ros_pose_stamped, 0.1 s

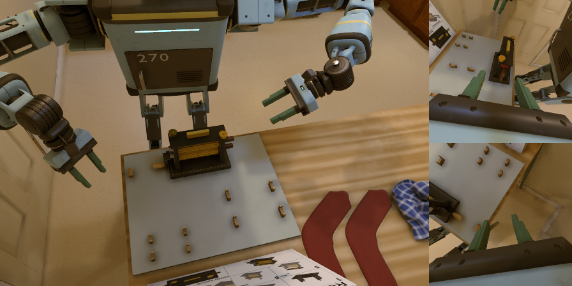R 437 -225 179, 26 33 -91, 78 -63 0, 44. L 309 280 244, 9 -84 -54, -99 -11 0, 60. Base. Camera 867 11 872, -59 11 -80, 13 99 4
right_pose: {position: {x: 0.4365, y: -0.2253, z: 0.1785}, orientation: {x: -0.881, y: -0.421, z: -0.195, w: 0.096}}
right_gripper: {position: 0.0442}
left_pose: {position: {x: 0.3092, y: 0.2797, z: 0.2441}, orientation: {x: 0.652, y: -0.586, z: 0.358, w: 0.322}}
left_gripper: {position: 0.0597}
base: {forward: 0.0000, left: 0.0000, turn_left: 0.000}

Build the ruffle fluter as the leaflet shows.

finished: true
